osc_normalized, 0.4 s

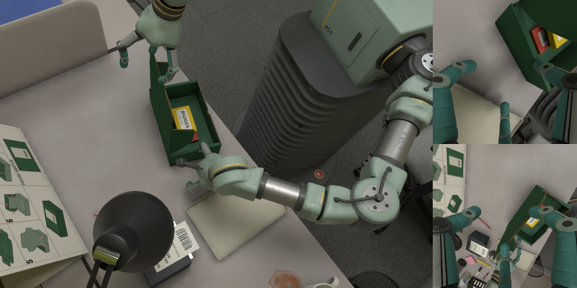R 641 -35 1052, 31 -2 -95, -95 7 -31, 84, tips 0 -50 147, 43 25 146, -43 25 146. L 556 170 805, -3 -43 -90, -7 -90 43, 99, tips 0 58 147, 50 -29 146, -50 -29 146. Base. Camera 763 448 1660, -28 -36 -89, -91 39 13

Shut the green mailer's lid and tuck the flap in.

[-0.172, 0.016, -0.094, 0.000, 0.000, 0.000, -0.19, 0.000, 0.000, 0.000, 0.000, 0.000, 0.000, 0.000, 0.000, 0.000, -0.002, 0.001, 0.001, 0.000, 0.000, 0.000, -0.34, 0.000, 0.000, 0.000, 0.000, 0.000, 0.000, 0.000, 0.000, 0.000, 0.000, 0.000, 0.000]
